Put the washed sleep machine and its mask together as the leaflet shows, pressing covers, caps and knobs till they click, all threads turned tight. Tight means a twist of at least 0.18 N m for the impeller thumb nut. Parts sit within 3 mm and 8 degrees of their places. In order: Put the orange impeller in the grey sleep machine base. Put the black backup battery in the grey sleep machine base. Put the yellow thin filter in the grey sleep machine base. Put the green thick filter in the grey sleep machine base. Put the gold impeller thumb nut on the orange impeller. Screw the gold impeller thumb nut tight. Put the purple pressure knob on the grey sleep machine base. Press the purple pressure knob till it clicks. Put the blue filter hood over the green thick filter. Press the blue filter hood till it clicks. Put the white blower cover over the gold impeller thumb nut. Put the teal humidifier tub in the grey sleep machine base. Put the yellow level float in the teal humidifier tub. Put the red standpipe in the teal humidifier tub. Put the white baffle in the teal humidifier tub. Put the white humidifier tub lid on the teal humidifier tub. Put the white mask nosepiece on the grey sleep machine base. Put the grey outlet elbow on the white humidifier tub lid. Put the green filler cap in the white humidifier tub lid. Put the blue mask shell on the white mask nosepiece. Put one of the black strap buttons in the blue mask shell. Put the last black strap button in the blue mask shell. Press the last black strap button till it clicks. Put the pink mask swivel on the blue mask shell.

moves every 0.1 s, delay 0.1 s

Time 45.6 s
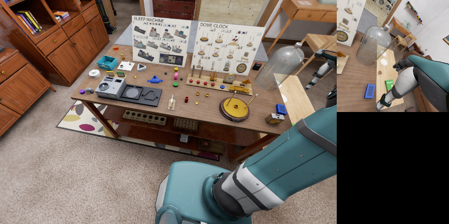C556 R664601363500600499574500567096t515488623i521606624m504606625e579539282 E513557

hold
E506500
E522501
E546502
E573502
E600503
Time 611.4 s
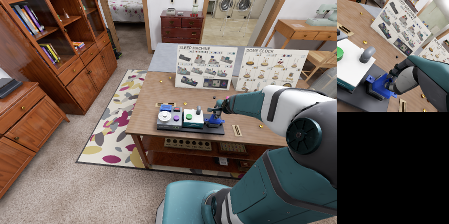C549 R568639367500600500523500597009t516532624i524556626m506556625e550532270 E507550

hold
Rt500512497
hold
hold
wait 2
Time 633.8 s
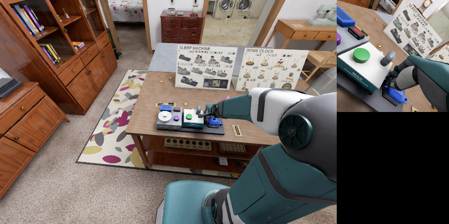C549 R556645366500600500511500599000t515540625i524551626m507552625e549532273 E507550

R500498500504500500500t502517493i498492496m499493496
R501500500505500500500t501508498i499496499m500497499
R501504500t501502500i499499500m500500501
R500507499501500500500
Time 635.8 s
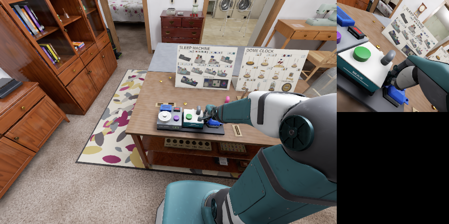C549 R556646365501600507512493599000t517547622i527548624m508549624e549532272 E507550

Rt502526486m497488493
Rt502521489m498490494
Rt505524487i497484492m500488493
Rm500488493
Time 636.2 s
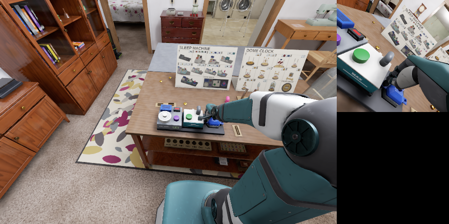C549 R556645366501600507511493599000t514548622i521551626m505549624e549532271 E507550

Rt504520489i499487494m501491494
Rt502503496i501503500m500502499
Rt499483501i502514501m499514502
Rt498476502i500516502m498519503
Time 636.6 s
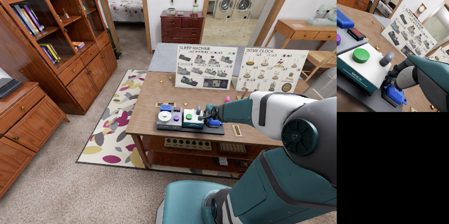C549 R556645366501600507511493599000t517547621i525552625m507551623e549532271 E507550

Ri501514501m499517503
Ri499509500
Rt500496500i499504499
Rm500500499
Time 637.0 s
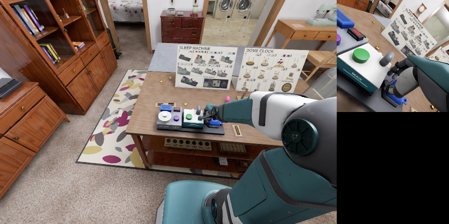C549 R556645366501600507511493599029t515525624i525568626m505569626e549532271 E507550

Rm501500499
Rt500501501i499500500
R500501500499500500500m501500500
R500503500498500500500i499499500m500499500
R500505501497500500500m500499500
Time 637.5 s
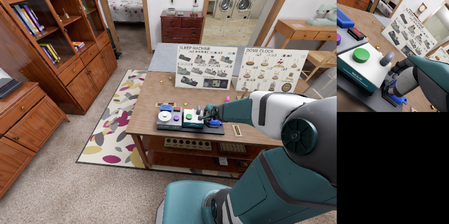C549 R556645366501600506511494599029t515525624i524569626m506569626e549532271 E507550

R500508501496500500500
R500509501497500500500
R500509501498500500500
R500507501
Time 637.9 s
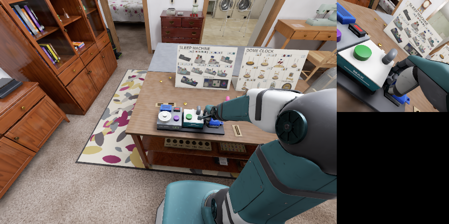C549 R556648366500600501511499599028t515525624i524568626m506568626e549533274 E507550

R500505500499500500500
R500503500
hold
hold
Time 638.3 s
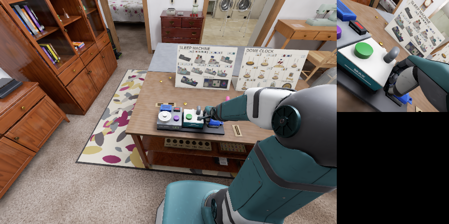C549 R556650366500600500511500599028t515525624i524568626m506568626e550533277 E507550

hold
Rt500505500i500494500m500495500
hold
Rt500505500i500493500m500494500
Rt500504500i500493500m500494500
Rt500504500i500494500m500494500
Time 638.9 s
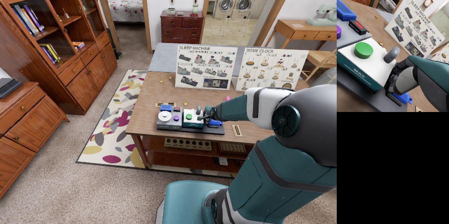C549 R556650366500600500511500599018t515530624i524562626m506563626e550533277 E507550

Rt500504500i500493500m500494500
Rt500501499i500497499m500499499
Rt500507498i499496498m500498498
Rt501513496i499495497m500496497
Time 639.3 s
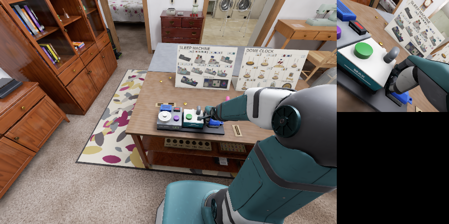C549 R556650366500600500511500599012t515530625i524557626m506558626e550533277 E507550

Rt501515496i498494498m500495498
hold
Rm500494498
Ri499493498
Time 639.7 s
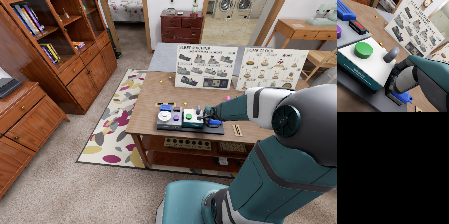C549 R556650366500600500511500599010t515533624i524556626m506558625e550533277 E507550

hold
hold
R500499500
R500498500
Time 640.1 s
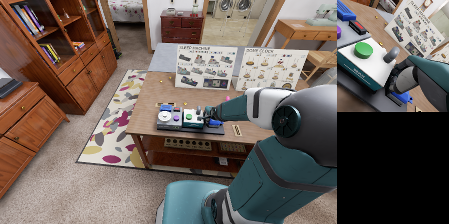C549 R556650366500600500511500599009t515533624i524556626m507558625e550533277 E507550

R500497500
R500497500
hold
hold
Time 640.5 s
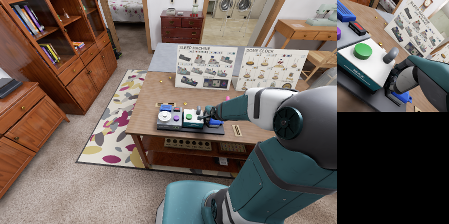C549 R556649366500600500511500599009t515533624i524556626m507558625e550533276 E507550

hold
R500501500
R500503500
R500503500
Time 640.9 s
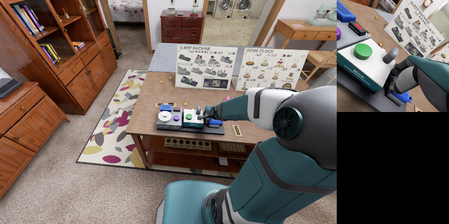C549 R556650366500600500511500599009t515533624i524556626m507558625e550533276 E507550

R500503500t502513496
hold
R500502500
hold
